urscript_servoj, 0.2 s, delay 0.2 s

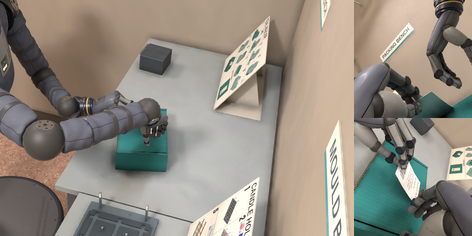R joints 90 47 -98 86 116 -52 -49, 581 -171 888, 6 0 -100, 23 97 2, 30, tips 15 25 124, 21 69 126, 4 69 126, -13 70 122, -27 72 109. L joints 20 7 -63 105 -69 -61 75, 531 -68 898, 88 -9 -47, -47 6 -88, 0, tips 15 -42 124, 23 -53 125, 6 -53 125, -11 -43 56, -22 -42 51. Torso joints 630. Base. Camera 467 -1247 1838, 14 77 -62, 99 -9 11
servoj([1.5621, 0.8237, -1.7053, 1.5037, 2.0217, -0.9019, -0.8563]) # right
rq_move(176) # right
set_thumb([0.015, 0.025, 0.124]) # right
set_index([0.021, 0.069, 0.126]) # right
set_middle([0.004, 0.069, 0.126]) # right
set_ring([-0.013, 0.070, 0.122]) # right
set_little([-0.027, 0.072, 0.109]) # right
servoj([0.3512, 0.1193, -1.0998, 1.8320, -1.2023, -1.0583, 1.3026]) # left
rq_move(255) # left
set_thumb([0.015, -0.042, 0.124]) # left
set_index([0.023, -0.053, 0.125]) # left
set_middle([0.006, -0.053, 0.125]) # left
set_ring([-0.011, -0.043, 0.056]) # left
set_little([-0.022, -0.042, 0.051]) # left
set_torso([0.630])
set_base([0.000, 0.000, 0.0000])

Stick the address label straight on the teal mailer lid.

servoj([1.5547, 0.8048, -1.7095, 1.5048, 2.0046, -0.8818, -0.8296]) # right
rq_move(177) # right
set_middle([0.004, 0.069, 0.125]) # right
servoj([0.3142, 0.1356, -1.1215, 1.8054, -1.2672, -1.0580, 1.3714]) # left
set_thumb([0.016, -0.052, 0.121]) # left
set_index([0.023, -0.049, 0.123]) # left
set_middle([0.005, -0.048, 0.123]) # left
set_base([0.000, 0.000, 0.0001])
